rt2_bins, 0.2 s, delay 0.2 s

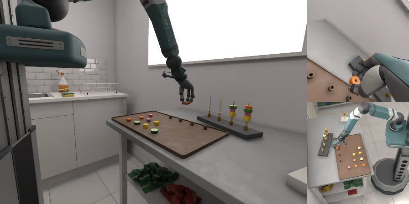R 653 130 131, 0 0 -100, 98 18 0, 20, tips 15 28 124, 24 63 125, 6 64 125. Base. Camera 185 -549 257, 37 92 -16, 93 -37 2

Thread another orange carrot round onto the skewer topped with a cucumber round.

0 154 104 142 127 128 119 240 128 128 128 128 128 128 128 128 128 128 128 128
